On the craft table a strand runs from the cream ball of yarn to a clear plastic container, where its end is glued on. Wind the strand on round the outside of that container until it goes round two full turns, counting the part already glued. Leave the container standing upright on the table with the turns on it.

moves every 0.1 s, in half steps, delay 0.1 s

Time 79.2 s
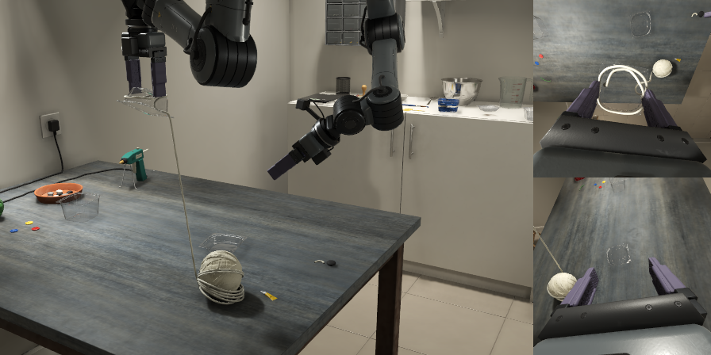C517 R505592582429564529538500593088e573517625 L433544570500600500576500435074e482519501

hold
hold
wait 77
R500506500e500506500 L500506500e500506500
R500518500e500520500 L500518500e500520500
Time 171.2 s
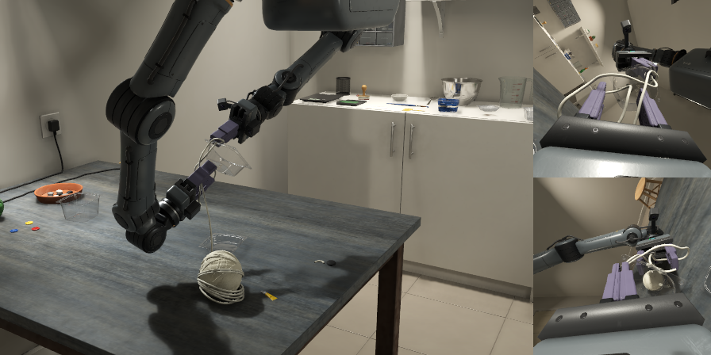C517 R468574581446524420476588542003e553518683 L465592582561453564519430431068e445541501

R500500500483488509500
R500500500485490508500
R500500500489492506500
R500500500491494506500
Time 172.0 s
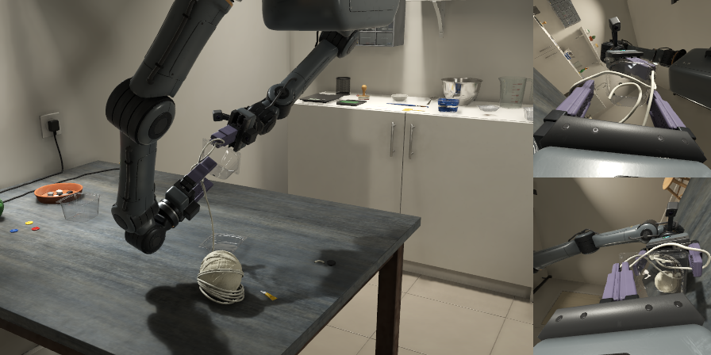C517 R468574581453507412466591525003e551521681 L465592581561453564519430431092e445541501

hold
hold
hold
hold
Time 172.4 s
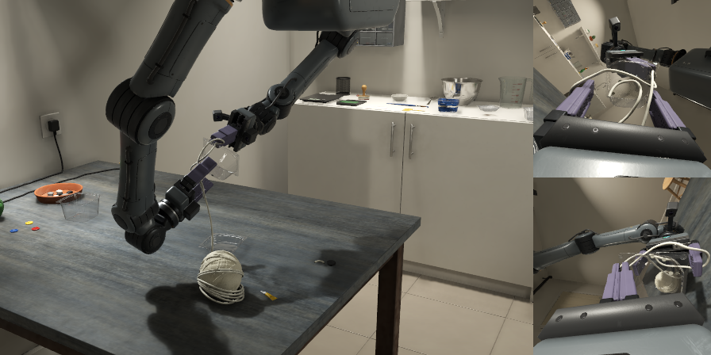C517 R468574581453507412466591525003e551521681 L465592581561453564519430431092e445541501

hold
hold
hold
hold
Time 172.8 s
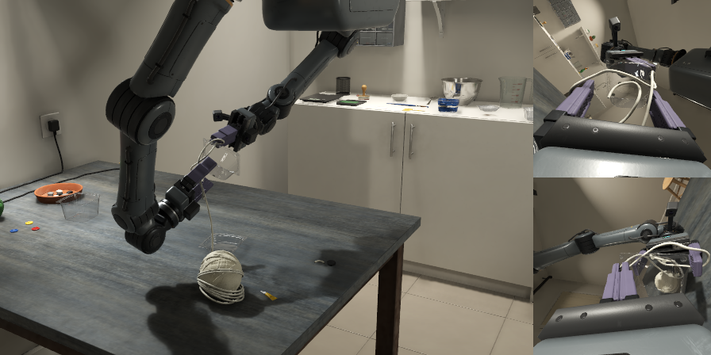C517 R468574581453507412466591525003e551521681 L465592581561453564519430431092e445541501

hold
hold
hold
hold
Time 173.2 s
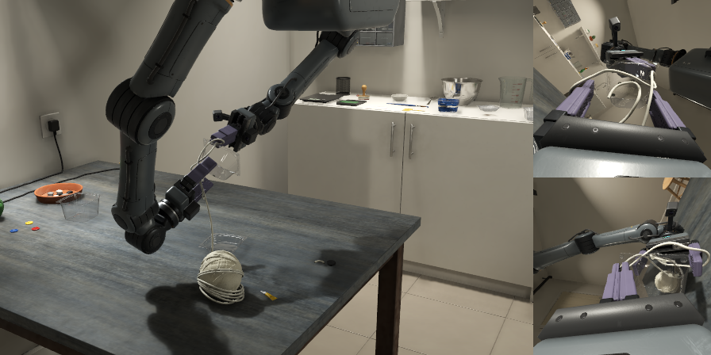C517 R468574581453507412466591525003e551521681 L465592581561453564519430431092e445541501

hold
L501498496499498494500
L505494491498496488500
L510494486498496484500
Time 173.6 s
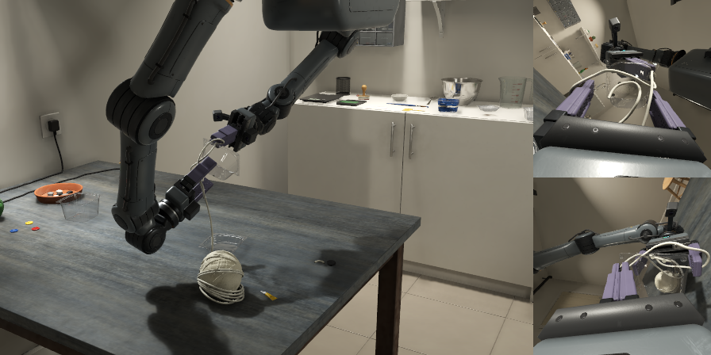C517 R468574581453507412466591526003e551521681 L465591581559452565517429431092e447542500

L514494488499494480500
L515494494499494478500
L518494501497494480500
L515490508498496488500
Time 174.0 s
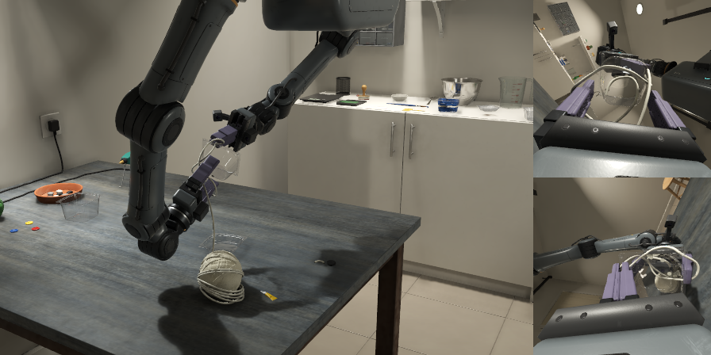C517 R468574581453507412466591525003e551521681 L468590579548444568509426433092e453545495

L512488512499498494500
L508488515
L508490513
L508492511
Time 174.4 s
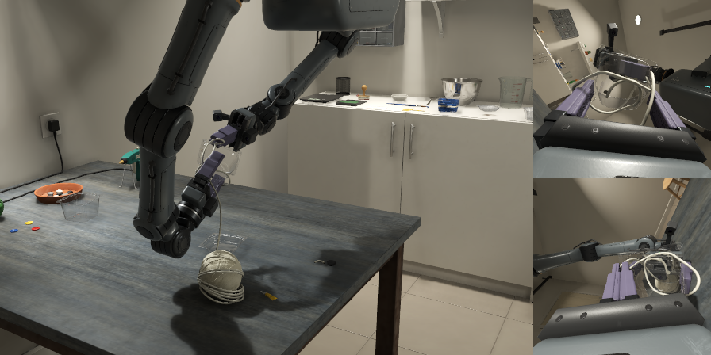C517 R468574581453507412466591525003e551521681 L471588581545443569507425434092e454546494

L506494509
L503496506
hold
L500500500
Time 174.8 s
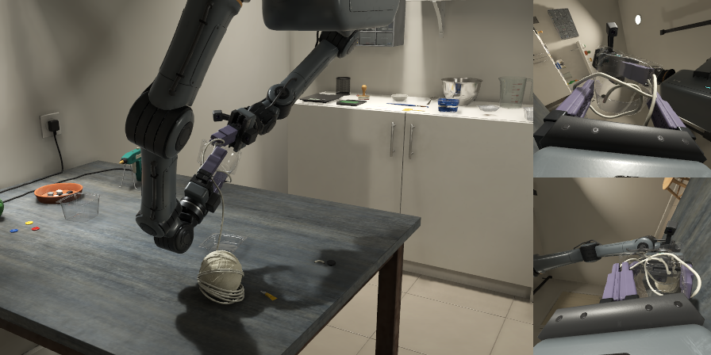C517 R468574581453507412466591525003e551521681 L472586583545443569507426434092e455546494

hold
hold
L500500500502492500500
L498500500502482498500
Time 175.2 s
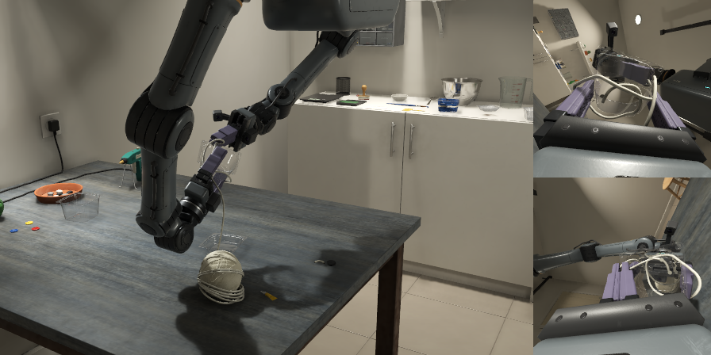C517 R468574581453507412466591525003e551521681 L472586583543442569508426433092e456546493

L500502500502480498500
L498502500502480500500
hold
hold
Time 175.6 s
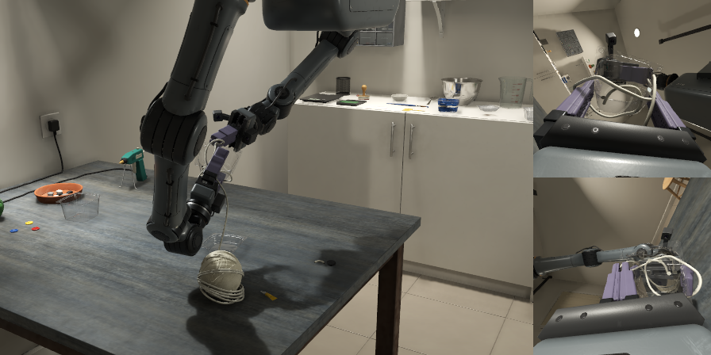C517 R468574581453507412466591525003e551521681 L472587583534441574516426434092e461548490

hold
L500500500500498500497
L500500498
hold
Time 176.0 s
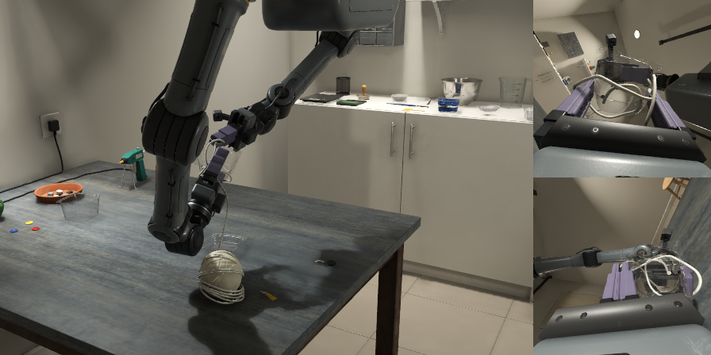C517 R468574581453507412466591525003e551521681 L472587583533441574517426434089e462548489

L500500500500502500497
hold
L500500500500500500497
hold
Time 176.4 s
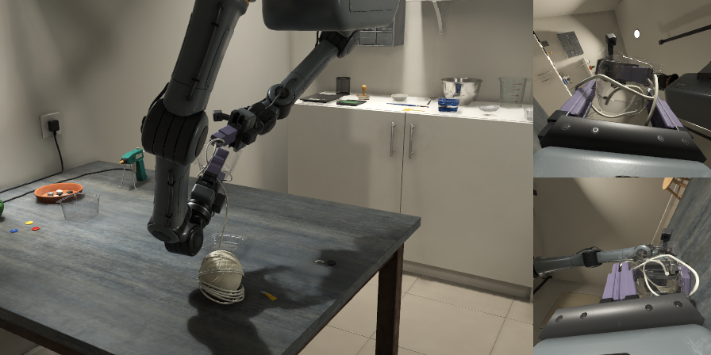C517 R468574581453507412466591525003e551521681 L472587583533441574516426434086e462548489

L500500500500500500497
hold
hold
L500502498498500498497
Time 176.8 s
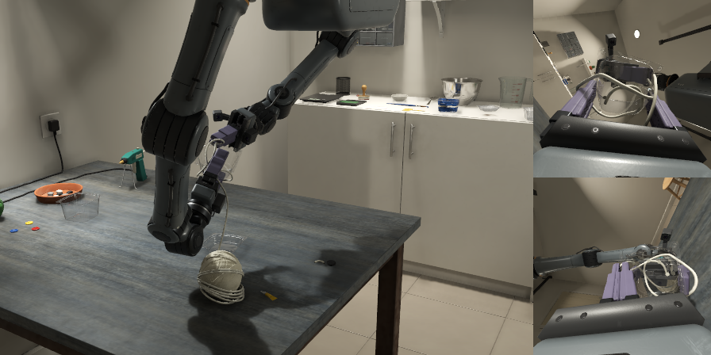C517 R468574581453507412466591525003e551521681 L472587583533441574517426434084e462548489

R500502500500500498500 L500502498494500499500
R500504500502498498500 L501504496488500500500
R500504500502498498500 L501506494486500500497
R500504500501498496500 L499508492484500501500
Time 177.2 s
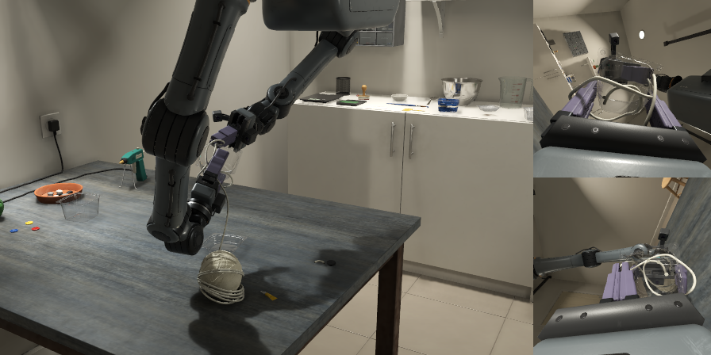C517 R468574581454508412467591526003e550521681 L472587583533446578516422439082e463547486

R500506502501498496500 L501510492482500499500
R500506502502498498500 L501508492480500499500
R500504500502498498500 L501508492480500499500
R498504500501498496500 L499508492482500499500
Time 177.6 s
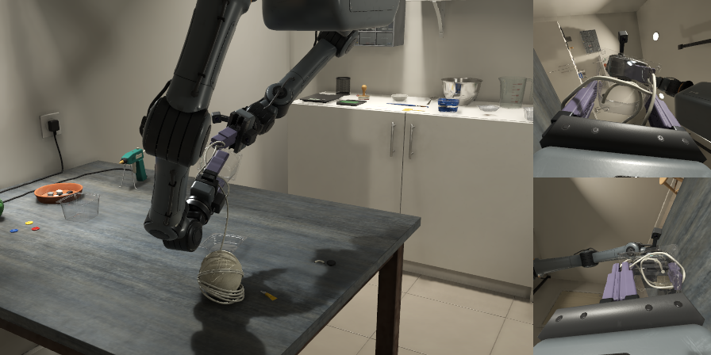C517 R468576581455511411469591526003e549520681 L472589581533459585516413453082e465545476

R498506502501496496500 L499508492482498499500
R500506502502496498500 L501506492482498501497
R502506498502498498500 L501506492482500501500e516490471
R500506500501498496500 L499506492480500499500
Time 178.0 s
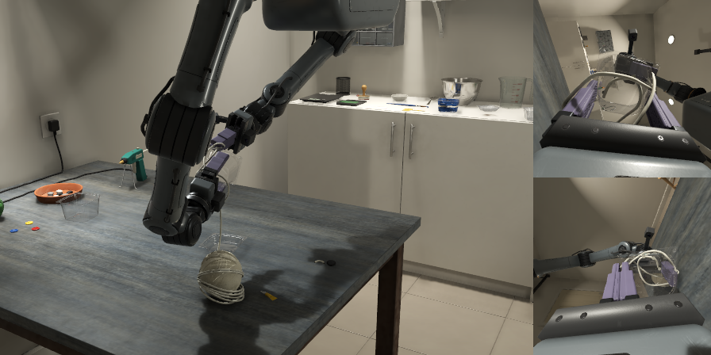C517 R468577581458513410471592527003e548520681 L472591579532472590516407466081e468543469

R500506500501496496500 L501506492480500499500
R500506500502496498500 L501506492482500499500
R500506500502498498500 L499506492482500499500
R500506500502498498500 L501506492482500501500
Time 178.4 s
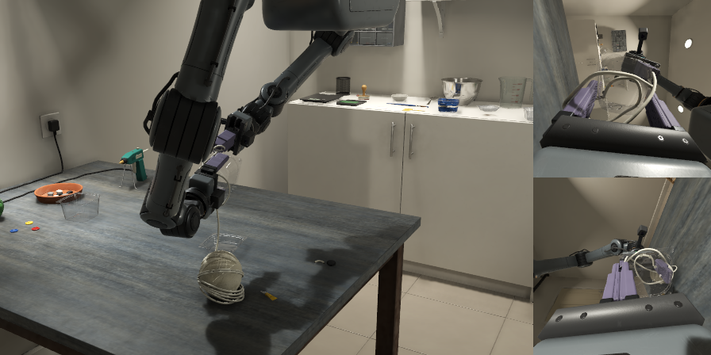C517 R468578582460515410473592527003e546519681 L472592577532485594515403480081e471540463

R500504500502496498500 L501504492484500501500
R500504500 L499502494488500500500
L500502498492500499500
hold
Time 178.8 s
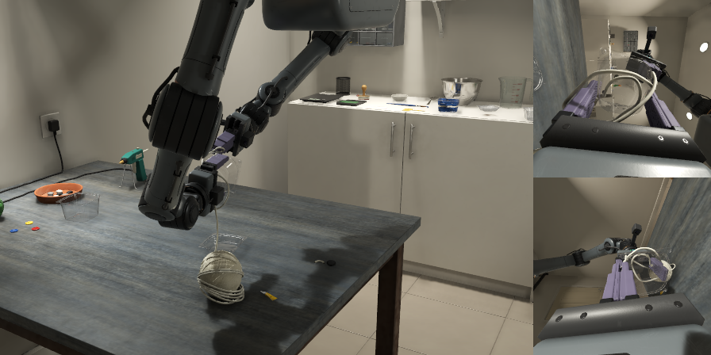C517 R468579581462516409473592528003e545519681 L472593576532494595515402489081e471538460

hold
R500500500
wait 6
R500502500
R500504502
R501504504
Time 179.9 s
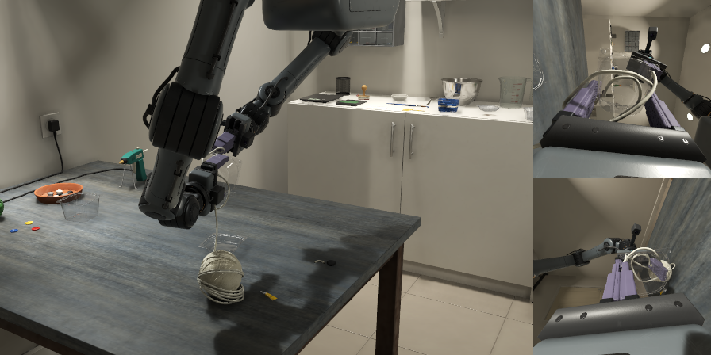C517 R468580582462516409473592528003e545520681 L472593576532495595515402490081e471538459

R501502504
R501502504
R501502504
R501500504
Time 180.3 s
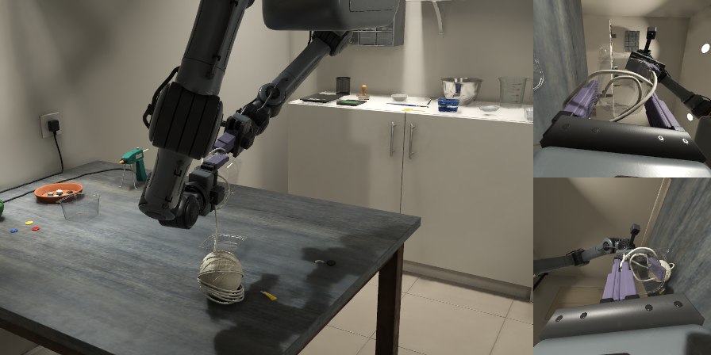C517 R468580582462516409473592528003e546519681 L472593576532495595515402490081e471538459

R503500504
hold
hold
hold
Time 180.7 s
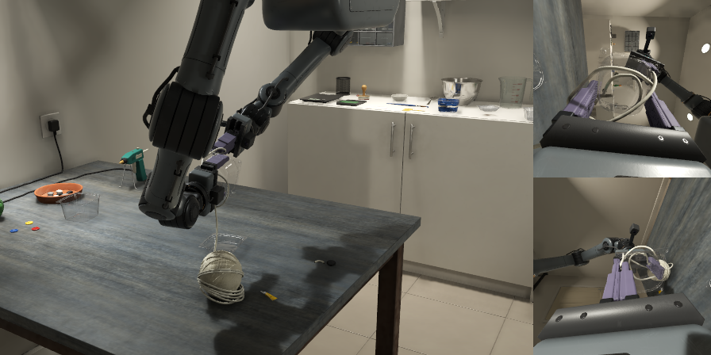C517 R468580583462516409473592528003e546519681 L472593576532495595515402490081e471538459

hold
R500500502
hold
R501500504
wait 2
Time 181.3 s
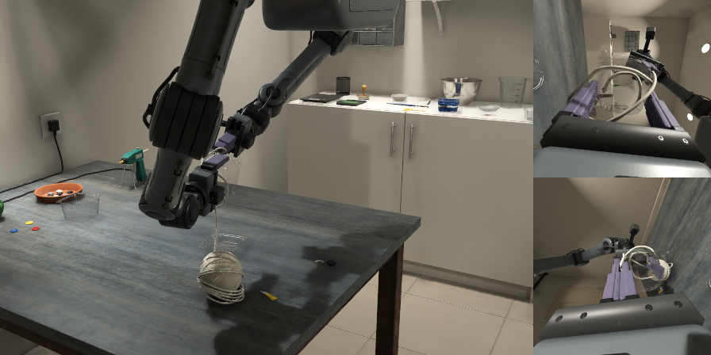C517 R468580583462516409473592528003e546519681 L472593576532495595515402490080e471538459

L500500498500500500497
hold
hold
hold
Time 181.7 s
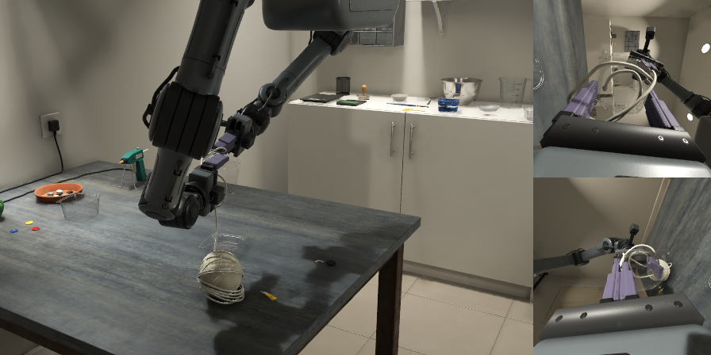C517 R468580583462516409473592528003e546519681 L472593576532495595515402490080e471538459

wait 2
R500502500
R500504498
R499508496
R499510496
R499508496
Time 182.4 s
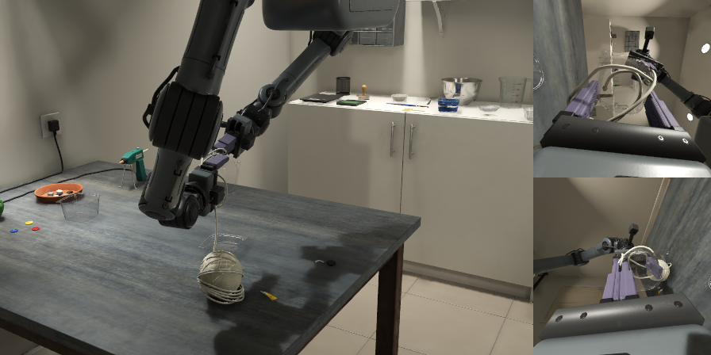C517 R468582583462516409473592527003e546520680 L472593576532495595515402490079e471538459

R500506498500500500510
R500504500
hold
hold
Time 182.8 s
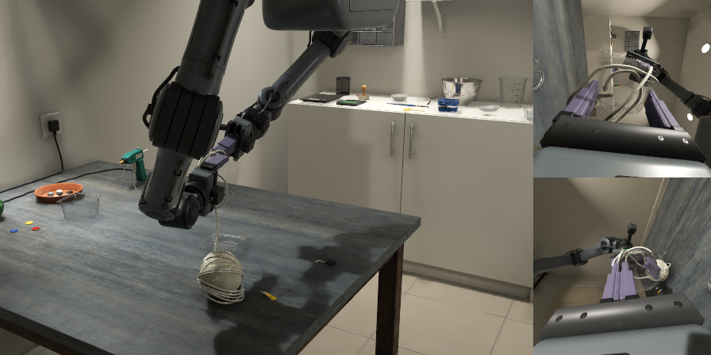C517 R468583583462516409473592527004e545520680 L472593576532495595515402490079e471538459

hold
R503500504
R506500511
R509498521
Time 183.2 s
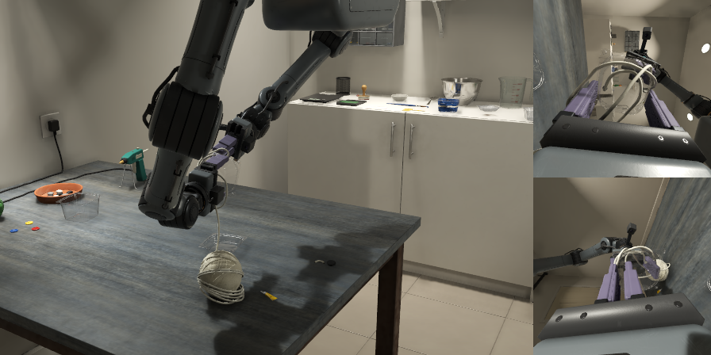C517 R469583583462516409473592527013e545520680 L472593576532495595515402490079e471538459

R510496527
R513494530
R513494530
R512494524
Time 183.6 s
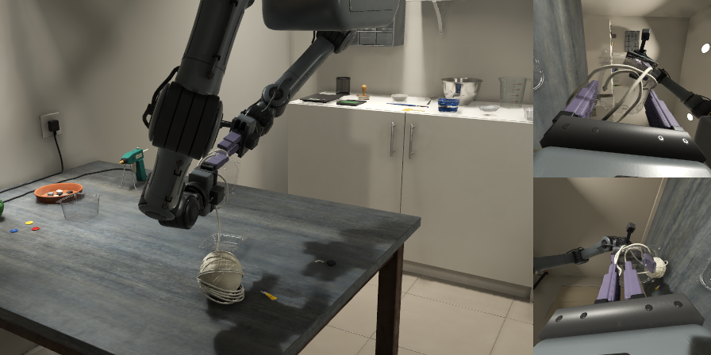C517 R471582589462516409473592528013e549518682 L472593576532495595515402490079e471538459

R509494517
R506496509
hold
hold
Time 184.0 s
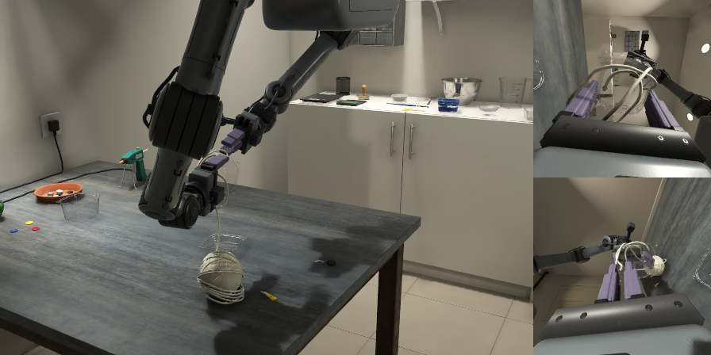C517 R473581593462516409473592527013e551515684 L472593576532495595515402490079e471538459

hold
R503492491499506492497
R507482483498512486496
R508478472498514484500
R501478465498514486500
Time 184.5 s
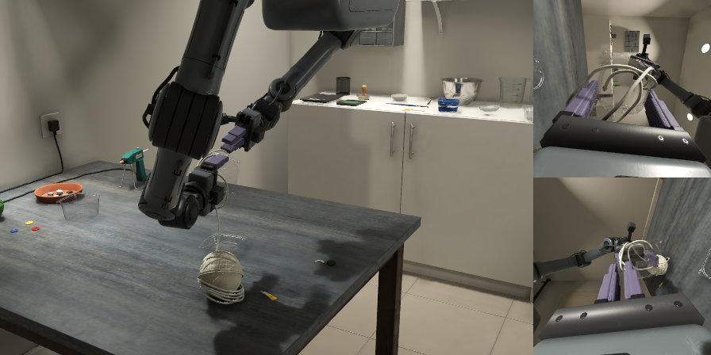C517 R474578590458518411481594528013e554515685 L472593576532495595515402490079e471538459

R494484464499508492500e497506496
R493492469497502496497e485508494
R492498477
R494506485500500500497
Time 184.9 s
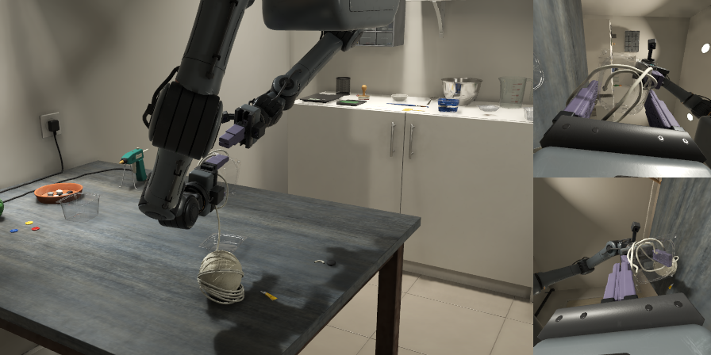C517 R473575583455519413488595527001e554516684 L472593576532495595515402490079e471538459

R493516493
R494522499
R494524503
R494524503
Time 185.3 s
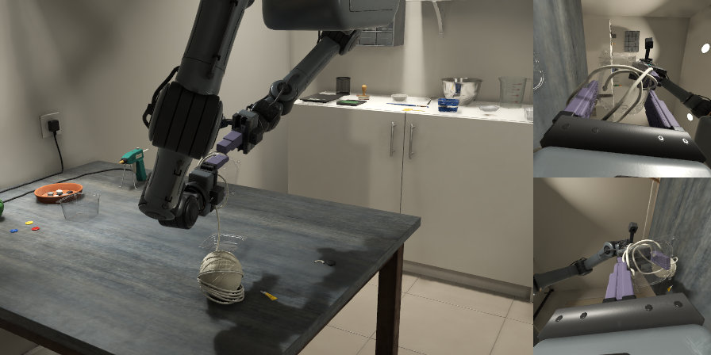C517 R471579581455519413488595527000e552519682 L472593576532495595515402490079e471538459

R496522503
R496520501
R494518499
R493512495
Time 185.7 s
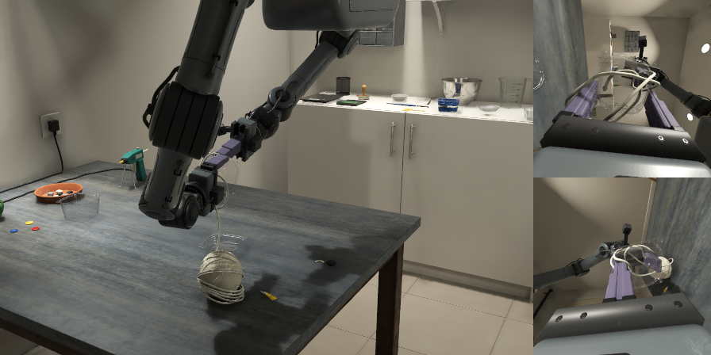C517 R470584582454519413488595527000e550522680 L472593576532495595515402490079e471538459

R492508489
R492506485
R492504485
R492504485
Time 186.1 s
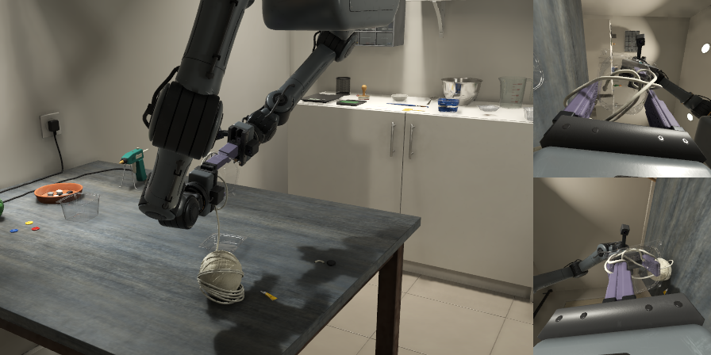C517 R469586579455519413488595527000e548523678 L472593576532495595515402490079e471538459

R494504489
R495502493
R497502496
hold
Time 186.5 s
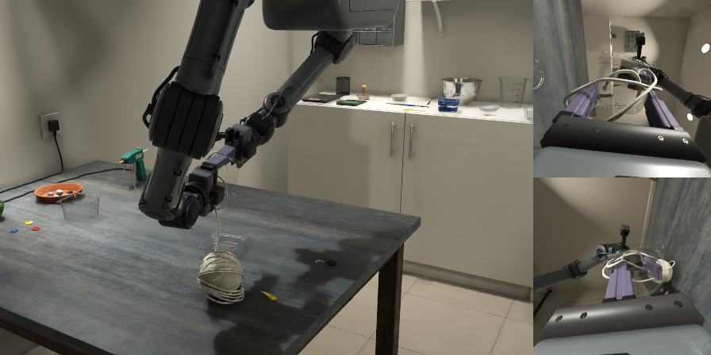C517 R467586577454519413488595527000e547525677 L472593576532495595515402490079e471538459

hold
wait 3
R502498502
R503498508
R506496513
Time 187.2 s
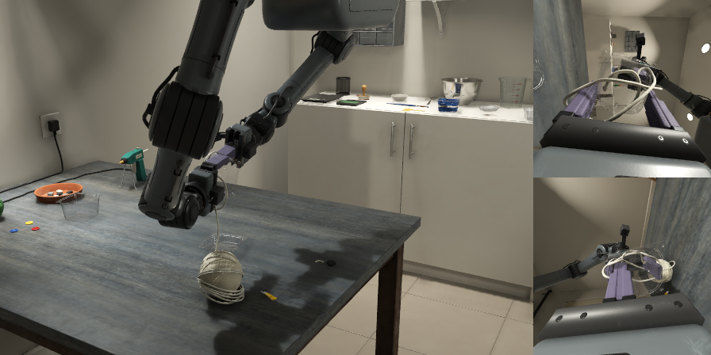C517 R468586577454519413488595527000e547525677 L472593576532495595515402490079e471538459

R509494519
R512494524
R513494528
R513494530
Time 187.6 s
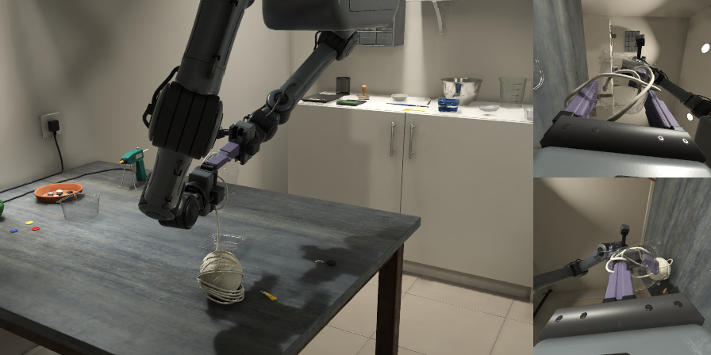C517 R470585582454519413488595527000e549523679 L472593576532495595515402490079e471538459

R511494531
R511494531
R508494525
R504498514
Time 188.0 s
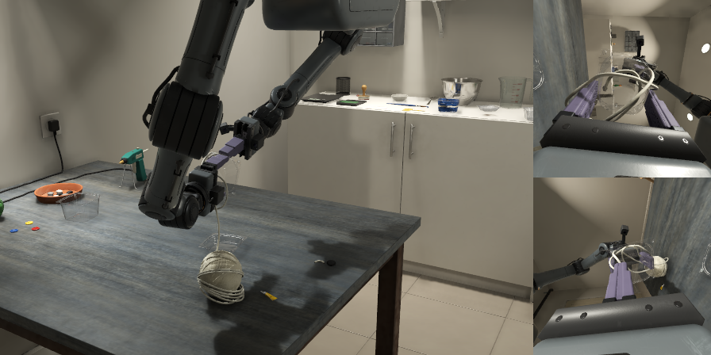C517 R472584589454519413488595527000e553519682 L472593576532495595515402490079e471538459

hold
hold
R502500500
R502500502500500500540
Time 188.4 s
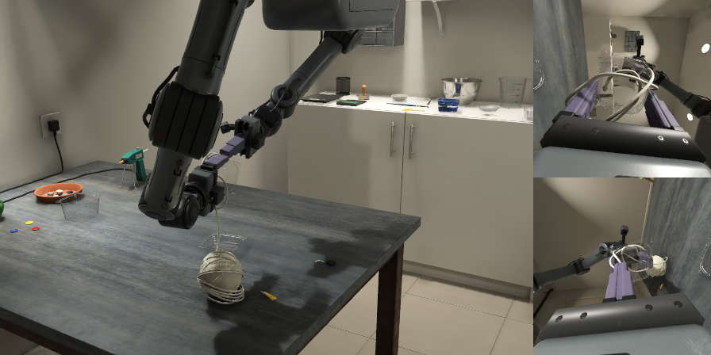C517 R473583590454519413488595527000e554518683 L472593576532495595515402490079e471538459

R503500504502502502540 L494502501497500505500
R505502503507502505540 L486504500493500509500
R509504507511502508540 L476504500490500516500
R509504509514504510540 L470506501487500520500
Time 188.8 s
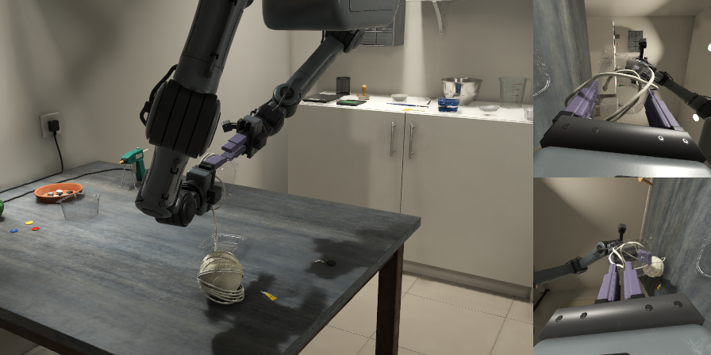C517 R474584591453522415485593532027e556517683 L469594576532502595522403494079e469536458

R512504510516506512533 L464510500482500525500
R514508510519506515500 L457512499478500530500
R516510510521506515500 L455516497477502532500
R512510510523506515500 L455518495477504532500
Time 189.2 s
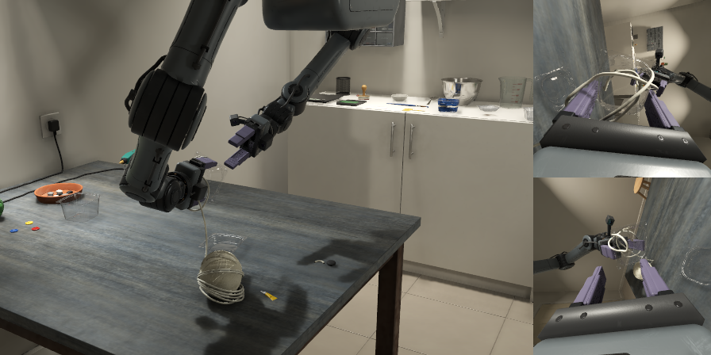C517 R477586593446528420477586546060e560515684 L460596576530523593542410509079e464532456

R509512509525504514500e509492505 L455520497476506530500
R507514507525504514500e507494503 L455522495474508530500
R505514505525504514500 L457524495475508532500
R507516503525504514500 L459526494474510530500
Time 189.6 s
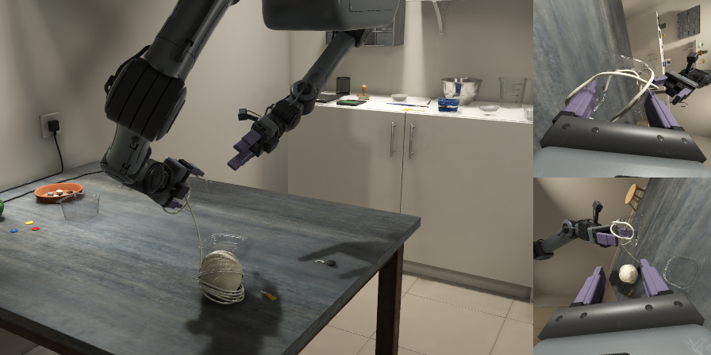C517 R478588594441535427471575560060e562514685 L451601575527544585561423521079e458529456

R504520501524504512500 L461528494474512528500
R500520500524504512500 L458528492476512528500
R496520499524502512500 L460532490474514528500
R497522496524502510500 L462534490474514528500
